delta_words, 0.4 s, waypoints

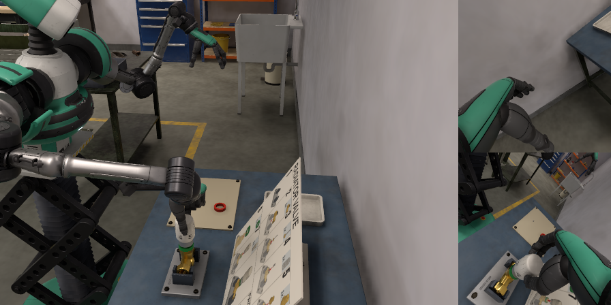R -105 574 720, 3 100 6, -6 -5 100, 36, tips 13 20 124, 24 71 125, 6 71 125, -10 43 56, -22 42 51. L -84 427 1469, 0 100 0, -99 0 11, 96, tips 15 12 123, 21 -106 124, 4 -106 125, -13 -107 122, -28 -104 102. Base. Camera 726, 0 48 88, 100 0 0

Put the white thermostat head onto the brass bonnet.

R down 1 away 1 cw 12 open 1t500499500i500501500m500501500r500500500l501499501 L right 1 tipaway 0 B500500500
